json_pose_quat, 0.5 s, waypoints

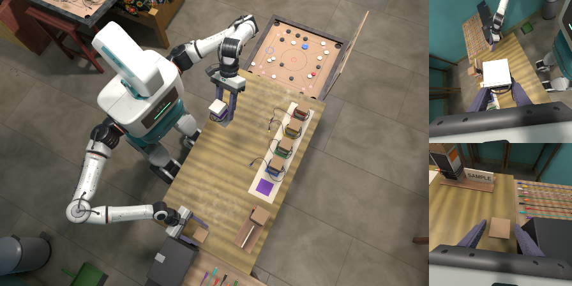R 576 -296 31, 64 9 -77, 15 -99 0, 80. L 396 123 390, 26 -50 -83, -96 0 -30, 51. Base. Camera 719 -214 1416, -26 20 -95, 77 64 -7
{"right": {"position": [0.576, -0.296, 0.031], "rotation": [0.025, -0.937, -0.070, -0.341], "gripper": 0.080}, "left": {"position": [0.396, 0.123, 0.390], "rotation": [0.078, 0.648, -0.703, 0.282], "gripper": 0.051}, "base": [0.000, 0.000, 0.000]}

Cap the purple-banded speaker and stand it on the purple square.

{"right": {"position": [0.577, -0.295, 0.021], "rotation": [0.025, -0.937, -0.069, -0.342], "gripper": 0.071}, "left": {"position": [0.395, 0.123, 0.391], "rotation": [0.079, 0.648, -0.703, 0.283], "gripper": 0.042}}
